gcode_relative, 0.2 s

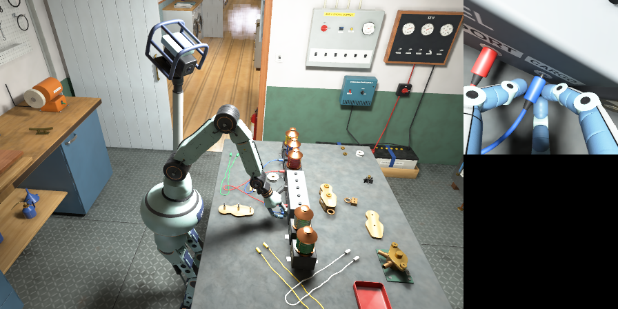R 525 -49 42, 56 -7 -83, -5 -100 5, 15, tips 0 -26 145, 8 5 147, -9 5 147. Base. Camera 352 -1206 1196, -7 82 -57, 100 9 1

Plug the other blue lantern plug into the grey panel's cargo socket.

G91 G1 X-0.4 Y-1.5 Z1.7 A-0.5 B-1.2 C0.0 S7.0
M100 (thumb) 0.0 2.5 1.2
M100 (index) -4.2 -2.8 0.0
M100 (middle) 4.1 -3.2 0.0
